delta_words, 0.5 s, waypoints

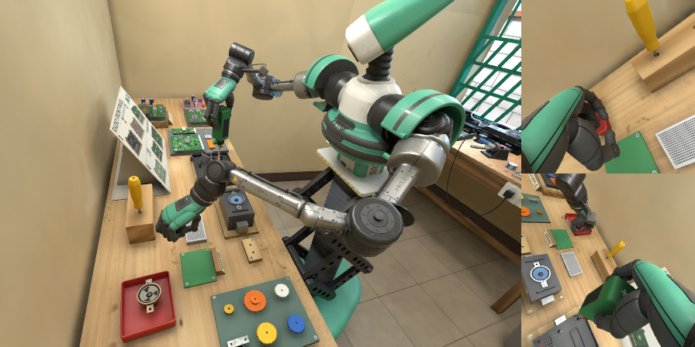R -90 345 792, 0 100 0, -58 0 -81, 36, tips 15 19 124, 23 70 125, 6 70 124, -10 43 56, -22 42 51. L -148 530 473, 1 100 1, 93 -1 37, 8, tips 17 -30 106, 18 -64 108, 6 -43 74, -10 -40 66, -22 -39 60. Base. Camera 630, 7 55 83, 99 -12 0

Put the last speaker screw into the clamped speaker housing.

R up 1 close 15t503537487i499481494m499484494r500499500l500500500 L left 49 down 40 near 89 ccw 1 open 1t500501500i500500500m500500500r500500500l500500500 B500500500
